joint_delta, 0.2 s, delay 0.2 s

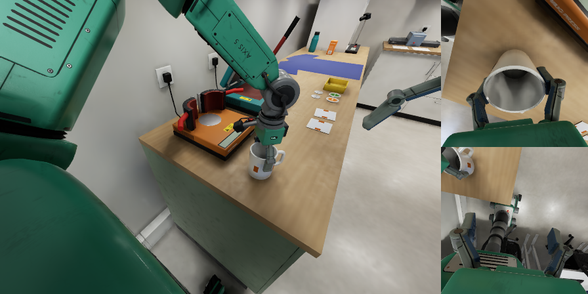R joints 162 4 41 100 -16 -69 45, 399 -71 286, 0 0 -100, 0 -100 0, 116. L joints 135 13 33 107 134 47 8, 473 161 62, 0 0 -100, 70 71 0, 82. Torso joints 288. Camera 111 51 420, 60 45 -66, 60 -80 0

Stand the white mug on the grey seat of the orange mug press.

R501500500499500498500500 L548560545480513610368490 T499
